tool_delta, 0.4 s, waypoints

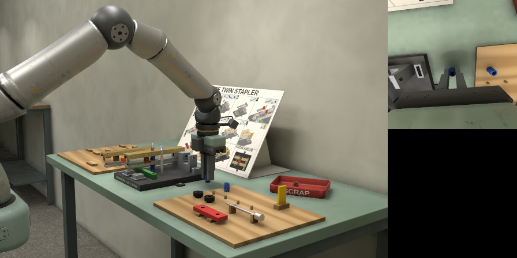R 40 340 1287, 0 100 0, 57 0 -82, 15. Base. Camera 373, 0 16 99, 100 0 0

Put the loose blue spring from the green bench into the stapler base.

R432404398500500500485
